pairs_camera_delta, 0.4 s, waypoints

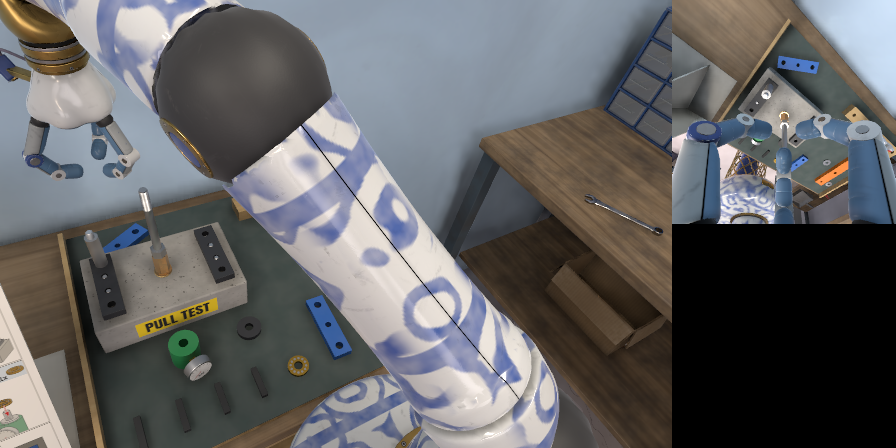R -309 -71 599, -11 68 73, 78 -39 49, 29, tips 0 -23 133, 20 11 132, -19 11 132. Base. Camera 1453, 11 -68 -73

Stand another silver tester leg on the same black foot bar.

position x=+67 y=-69 z=+18 rotation rx=-0.2 ry=+0.2 rz=-0.1 grip=+1 thumb thumb_x=+0 thumb_y=+0 thumb_z=-1 index index_x=+0 index_y=+0 index_z=+0 middle middle_x=+0 middle_y=+0 middle_z=+0
